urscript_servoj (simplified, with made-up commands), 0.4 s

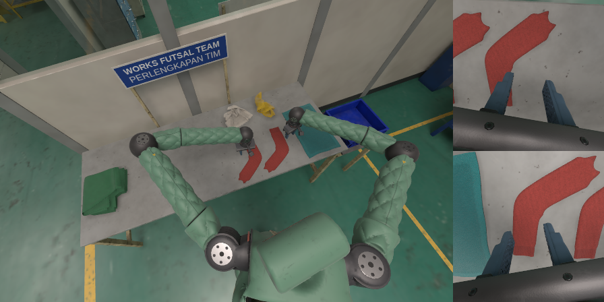R joints 88 33 -95 98 87 -84 25, 795 -75 1031, -1 0 -100, -64 77 0, 42. L joints 111 49 -122 124 93 -70 85, 632 205 1057, 0 0 -100, -25 97 0, 42. Torso joints 774. Base. Camera 71 156 2160, 45 14 -88, 12 -99 -9
right: servoj([1.5272, 0.5825, -1.6554, 1.7132, 1.5164, -1.4711, 0.4440])
right: rq_move(157)
left: servoj([1.9449, 0.8638, -2.1279, 2.1687, 1.6170, -1.2175, 1.4872])
left: rq_move(158)
set_torso([0.774])
set_base([0.000, 0.000, 0.0000])

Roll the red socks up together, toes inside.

right: servoj([1.4987, 0.5011, -1.6566, 1.5579, 1.5022, -1.4449, 0.0730])
left: servoj([1.8890, 0.7824, -2.1344, 2.1435, 1.5726, -1.1636, 1.7526])
set_base([0.000, 0.000, -0.0004])
